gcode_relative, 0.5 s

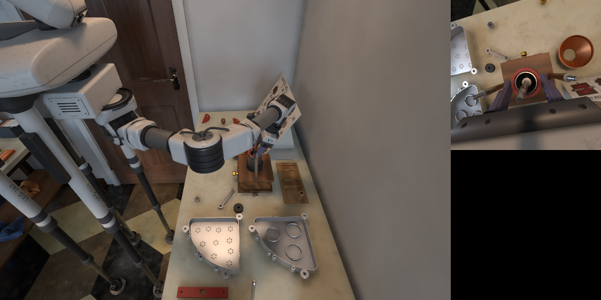R 700 72 175, -39 -1 -92, -1 100 -1, 58. Base. Camera 622 -595 786, -5 74 -67, 100 2 -5

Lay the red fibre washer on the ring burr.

G91 G1 X-0.2 Y-0.1 Z-4.8 A0.2 B-0.1 C0.2 S47.6
